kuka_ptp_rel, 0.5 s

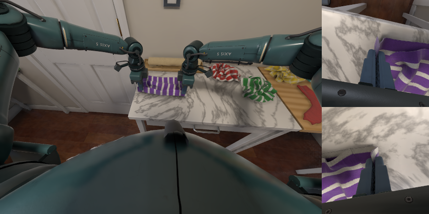R joints 97 19 -112 80 -79 72 -31, 510 -74 887, -2 0 -100, -100 1 2, 3. L joints 104 28 -122 86 -74 65 -39, 514 154 889, 0 -1 -100, 100 0 0, 3. Torso joints 383. Base. Head 6 54. Camera 101 7 1301, 58 6 -81, 10 -100 0

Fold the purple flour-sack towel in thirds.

R: PTP_REL {A1 -0.69, A2 -2.66, A3 1.31, A4 -8.12, A5 1.57, A6 2.26, A7 -5.26}
R: GRIP(3.0)
L: PTP_REL {A1 -1.32, A2 -2.53, A3 1.76, A4 -7.75, A5 2.05, A6 2.57, A7 -4.82}
L: GRIP(3.3)
